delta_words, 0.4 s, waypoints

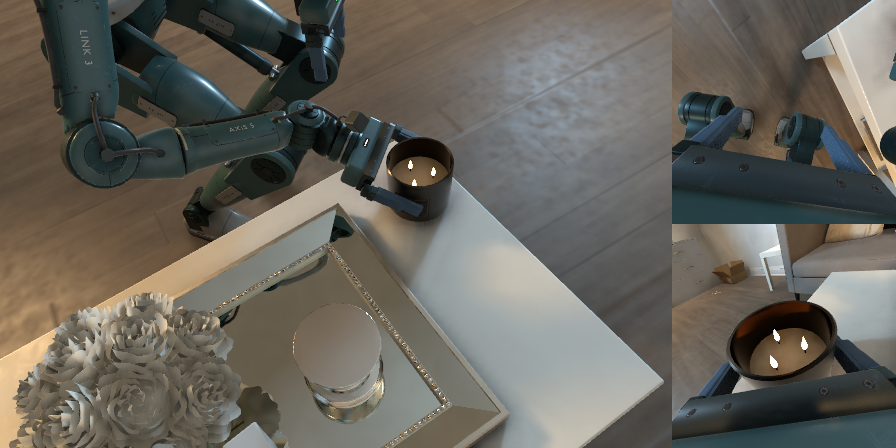R 70 663 533, 88 35 -31, -34 0 -94, 110. L -72 594 778, 0 100 0, -26 0 -96, 110. Camera 1161, -9 82 56, 99 10 0

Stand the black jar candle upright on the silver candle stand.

R right 0 tipaway 0 close 20 L right 0
